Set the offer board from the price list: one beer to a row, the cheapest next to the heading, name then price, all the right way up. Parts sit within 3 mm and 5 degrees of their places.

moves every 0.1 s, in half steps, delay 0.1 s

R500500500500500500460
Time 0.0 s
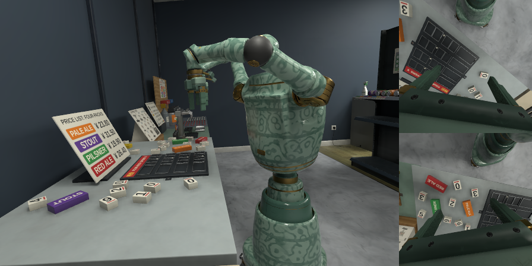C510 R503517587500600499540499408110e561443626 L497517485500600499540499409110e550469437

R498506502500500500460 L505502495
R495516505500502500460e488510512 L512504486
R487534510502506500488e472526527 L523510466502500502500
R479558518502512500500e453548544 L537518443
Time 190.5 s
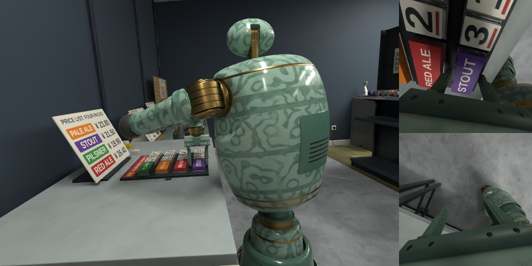C510 R579548575500600500569500428085e646510552 L494577483500598479600500499062e437524450

L500474498
L498460498500500500506
L490454495
L479456492502498500517
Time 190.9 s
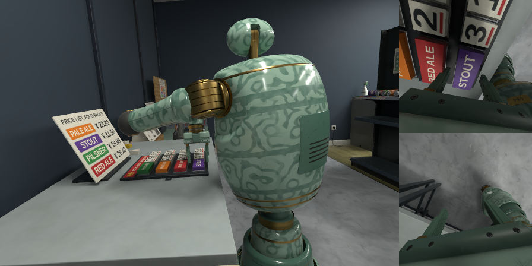C510 R579548575500600500569500428085e646510552 L494571482500598480600500499068e435518450

L457458484504494500500
L436460474506490501500
L413456464508488501500e461474396
L397454459508486501500e466476379
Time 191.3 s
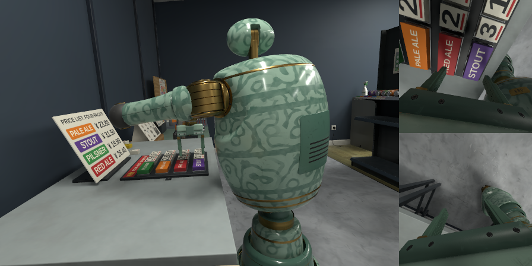C510 R579548575500600500569500428085e646510552 L484563479501599484600500504085e429512436

L387454456508486501500
L385458458508484503500
L385464456508484503500
L381470456508486503500
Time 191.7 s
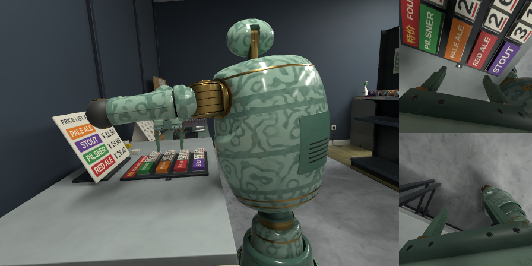C510 R579548575499600500569500428085e646510552 L461554470502600490599499515085e426508409

L379476456508486503500
L381480456508486505500
L395486459508486505500
L413494466508488505500
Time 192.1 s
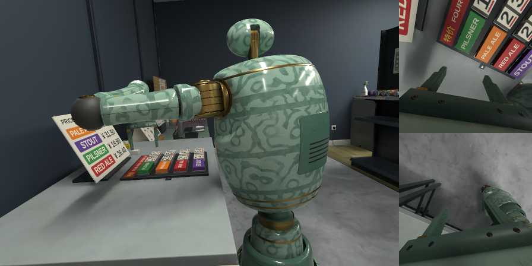C510 R579548575500600500569500428085e646510552 L437549461501600497597500525085e430506390

L438498477504492502500
L463502485502496502500
L483502492
hold
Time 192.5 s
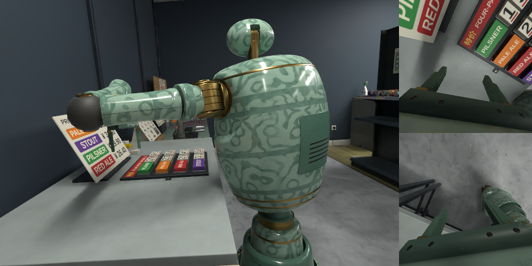C510 R579548575500600500569500428085e646510552 L426549456500600500595500530085e431506385

hold
hold
hold
hold
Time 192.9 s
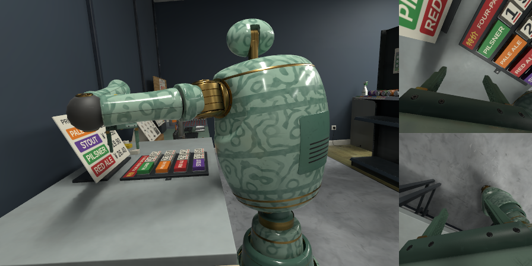C510 R579548575500600500569500428085e646510552 L425549456500600500596500530085e431506385

hold
hold
hold
hold
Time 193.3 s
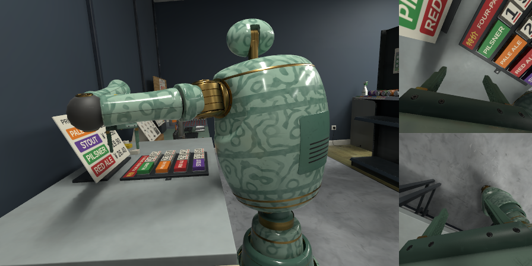C510 R579548575500600500569500428085e646510552 L425549456500600500596500530085e431506386

done
